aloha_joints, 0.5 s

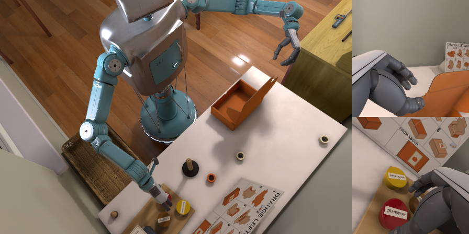R joints 39 58 -26 84 51 -61 19, 565 -477 880, 0 0 -100, 99 -15 0, 80, tips 15 -1 125, 21 94 126, 4 94 125. L joints 56 53 -22 79 105 -70 20, 573 302 1092, -9 -82 -56, -99 12 0, 26, tips 15 -26 124, 21 -67 126, 4 -68 125. Torso joints 293. Base. Camera 796 -459 2021, -37 24 -90, 72 69 -11
[0.986, 0.932, -0.381, 1.378, 1.833, -1.227, 0.345, 0.28, 0.015, -0.026, 0.124, 0.021, -0.067, 0.126, 0.004, -0.068, 0.125, 0.685, 1.011, -0.448, 1.460, 0.890, -1.057, 0.324, 0.84, 0.015, -0.001, 0.125, 0.021, 0.094, 0.126, 0.004, 0.094, 0.125, 0.293, 0.000, 0.000, 0.000]

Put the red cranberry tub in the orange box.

[0.986, 0.932, -0.381, 1.378, 1.833, -1.228, 0.346, 0.28, 0.015, -0.026, 0.124, 0.021, -0.067, 0.126, 0.004, -0.067, 0.125, 0.641, 0.967, -0.463, 1.390, 0.858, -0.965, 0.304, 0.78, 0.015, 0.003, 0.125, 0.021, 0.090, 0.126, 0.004, 0.089, 0.125, 0.293, 0.000, 0.000, 0.000]
